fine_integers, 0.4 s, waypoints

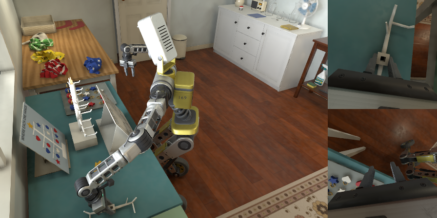R 351 -345 170, -9 -5 -99, -97 25 7, 45. L 203 665 20, -38 -18 -91, -43 90 0, 29. Base. Camera -92 1265 1026, 9 -81 -58, -99 -13 2
35103,-34517,16979,18616,-24046,-178,4538,20260,66500,2001,6002,-26463,1290,2928,0,0,0

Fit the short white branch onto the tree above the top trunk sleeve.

35119,-34442,16965,18685,-24022,-246,4538,20260,66500,4001,5851,-26553,1343,0,-16,3,-1
